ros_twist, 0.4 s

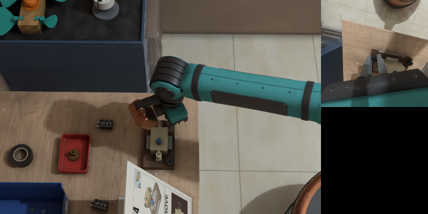R 694 -236 52, 0 0 -100, -38 93 0, 16. Camera 719 407 1363, 0 -46 -89, -100 3 -2

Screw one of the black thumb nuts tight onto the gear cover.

twist: {linear: {x: 0.054, y: 0.019, z: 0.052}, angular: {x: 0.01, y: 0.00, z: 0.65}}
gripper: {position: 0.011}
